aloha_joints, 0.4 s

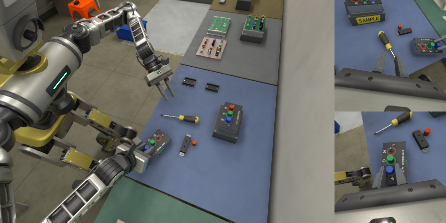R joints 57 58 -72 123 -99 44 -16, 393 -70 747, 21 70 -68, 96 -28 1, 25. L joints 73 73 -84 133 -123 43 31, 431 162 796, 57 -47 -67, -64 -77 0, 25. Torso joints 233. Base. Camera 560 -324 1382, -17 56 -81, 97 23 -4
[1.278, 1.270, -1.461, 2.323, -2.148, 0.743, 0.544, 0.23, 0.995, 1.004, -1.265, 2.144, -1.725, 0.774, -0.286, 0.22, 0.233, 0.000, 0.000, 0.000]

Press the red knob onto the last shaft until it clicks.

[1.278, 1.269, -1.461, 2.322, -2.148, 0.742, 0.544, 0.23, 1.080, 0.950, -1.225, 2.188, -1.861, 0.880, 0.034, 0.25, 0.233, 0.000, 0.000, 0.000]
